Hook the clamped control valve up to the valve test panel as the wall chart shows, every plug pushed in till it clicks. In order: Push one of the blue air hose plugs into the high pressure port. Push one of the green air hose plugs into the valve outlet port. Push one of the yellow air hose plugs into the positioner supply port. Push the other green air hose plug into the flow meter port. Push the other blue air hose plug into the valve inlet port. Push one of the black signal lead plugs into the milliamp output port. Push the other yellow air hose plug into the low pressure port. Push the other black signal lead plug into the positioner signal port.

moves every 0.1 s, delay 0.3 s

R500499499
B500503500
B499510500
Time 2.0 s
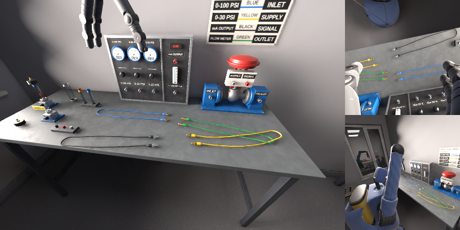C537 R461510356500600500408500539152t500408677i515590678m485590678e544431275 E523536

B497521500
B496531500
B495541500
B494549500
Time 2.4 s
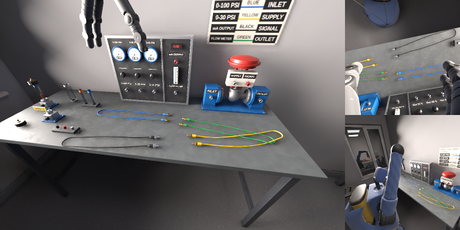C536 R461510356500600500408500539152t500408677i515590678m485590678e544431275 E523536

B494556500
B493562500
R499499499 B492566500
B492568500
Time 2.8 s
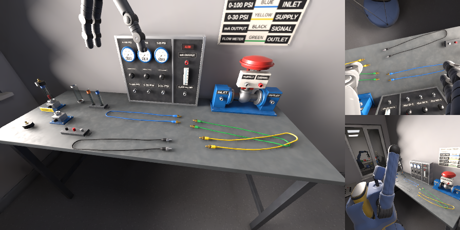C536 R461510356500600500408500539152t500408677i515590678m485590678e543431275 E523536

B492569500
B492568500
B493565500
B493560500
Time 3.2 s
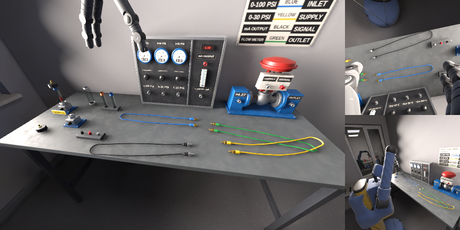C536 R461510355500600500408500539152t500408677i515590678m485590678e544431275 E523536

B494553500
B495546500
B495537500
B496527500
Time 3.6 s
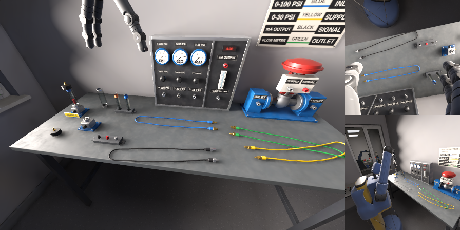C537 R461510356500600500408501539152t500408677i515590678m485590678e545431274 E523536

B498516500
hold
hold
hold
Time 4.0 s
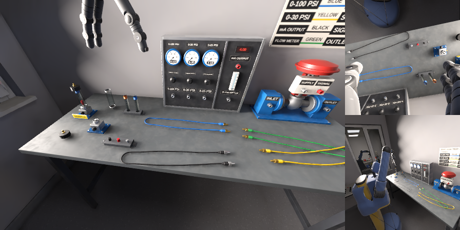C537 R462510355500600500408501539152t500408677i515590678m485590678e545430274 E523536

hold
hold
hold
hold
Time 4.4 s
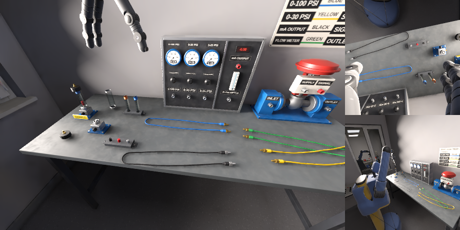C536 R461510356500600500408500539152t500408677i515590678m485590678e544431275 E523536

hold
E496500
E476500
E446500
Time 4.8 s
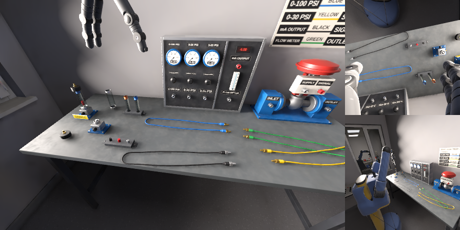C537 R461510356500600500408500539152t500408677i515590678m485590678e544431275 E523536

E418500
E408500
E421500
E450500
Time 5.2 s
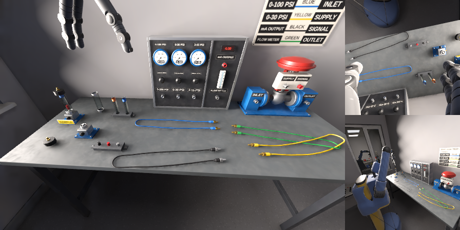C537 R439510346500600500402500522152t500408677i515590678m485590678e535431281 E513536

hold
hold
hold
hold
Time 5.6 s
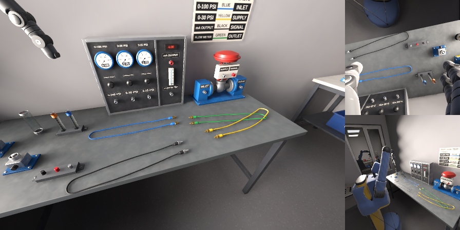C537 R410510326500600500400500496152t500408677i515590678m485590678e519431287 E498536

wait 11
R511509509501505500500t500506500i500494500m500494500e512499506
R522520521502510500500t500512500i500488500m500488500e523501519
R530527529502513500500t500511500i500489500m500489500e529507532
R532529531502514500500t500510499i500490499m500490499e529511537
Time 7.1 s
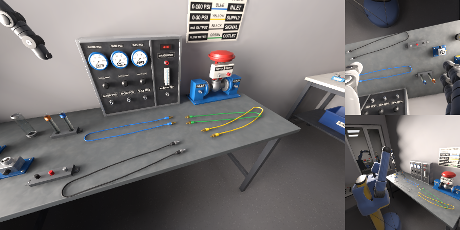C537 R408510324500600500400500494152t500408677i515590678m485590678e518431288 E497536

R533530531503514500500t500507499i500489499m500489499e529512535
R532529530503514500500t500506500i500489500m500489500e527512531
R532529530503515499500t500506500i500488500m500488500
R532530531503515499500t500507500i500487500m500487500
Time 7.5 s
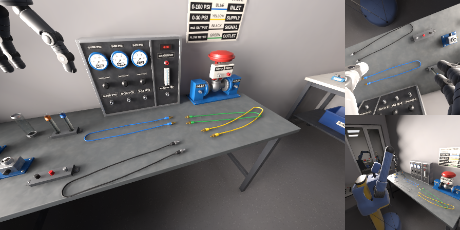C537 R421522337501600503401500515130t500422677i515575678m485575678e532434302 E497536

R531530532503514499500t500508500i500488500m500488500
R531530532502514499500t500508500i500488500m500488500e517508516
R531530531502515498500t500508500i500488500m500488500e514503507
R531530530503515498500t500509500i500488495m500488495e513507511
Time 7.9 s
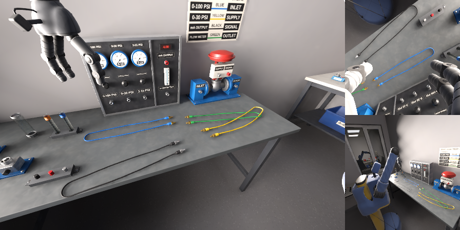C537 R433534349502600506406500533111t500429677i515562678m485562678e540438311 E497536

R531530531503514498500t500509500i500488490m500488490e514513519
R531530533503514499500t500510500i500487483m500487483e514516522
R531530533503515498500t500510500i500488487m500488487e513517522
R531530531503515498500t500511494i500489492m500489492e511518521
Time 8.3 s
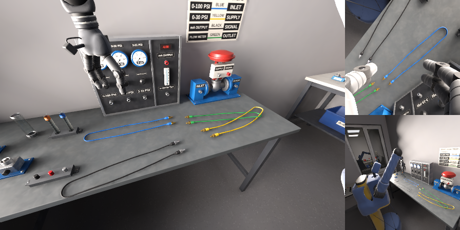C537 R448549365506599508416500555082t500441677i515545675m485545675e548443320 E497536

R530530531502514498500t500512488i500490497m500490497e510518520
R531530531502514498500t500512484i500494499m500494499e508518520
R531529532502515498500t500512487i500495500m500495500
R531529532502515497500t500510493i500497500m500497500
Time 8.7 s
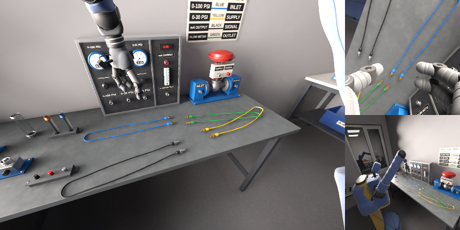C537 R462562379510599509430500572054t500454674i515530661m485530661e554450328 E497536

R531531532502514497500t500508497
R530530532502514497500t500506500e505522519
R531529532502514497500t500505500e504521518
R530529531502514497500t500504500e503522518
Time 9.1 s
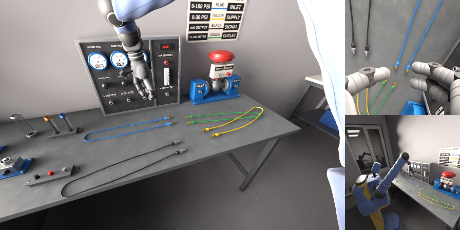C537 R474574392514599508445501584035t500467659i515525660m485525660e557456335 E497536

R527526528502513498500t500506498i500497499m500497499e502522517
R522522523502511498500t500501499i500498499m500498499
R513512512t500500501i500500501m500500501
R503502503501502499500i500501501m500501501
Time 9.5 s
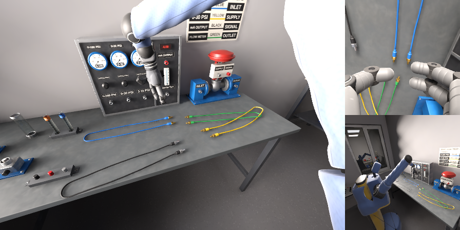C537 R489589407520598506466501594027t500475658i515524660m485524660e559467344 E497536

Rt500499501
R498498498
hold
hold
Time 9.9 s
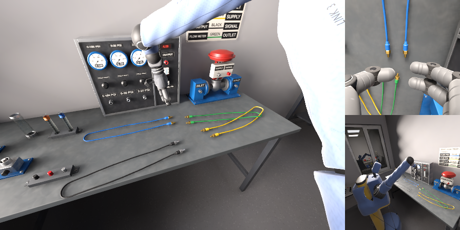C537 R494593412522597505474500597025t500475659i515523660m485523660e559470345 E497536

R498499499
hold
R498498498
hold
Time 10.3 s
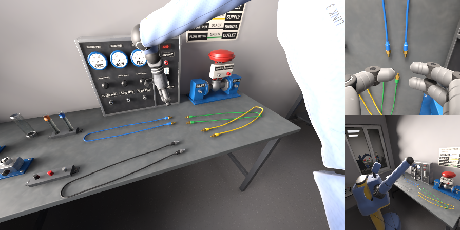C537 R494593412522597506474500597025t500475659i515523660m485523660e560470346 E497536

hold
hold
R498514500500499500500
R497531501500498500500
R497545502500498500500e496526518
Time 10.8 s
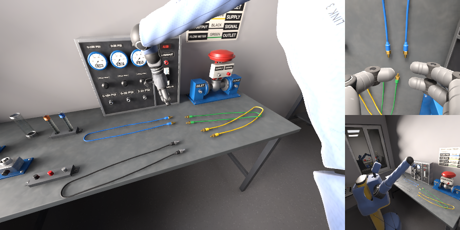C537 R494593412522597506474500597025t500475659i515523660m485523660e559470346 E497536

R497547502501497500500e495527517
R497542501e496525515
R498531500501498501500
R498515499
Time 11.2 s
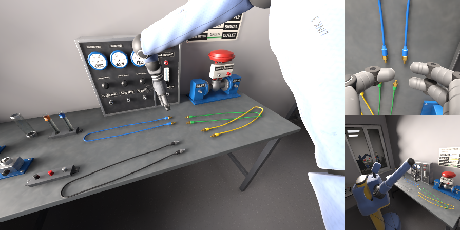C537 R493608413522597506472501596025t500475659i515523660m485523660e558479352 E497536

R499505499
R499499499500500500500
hold
hold
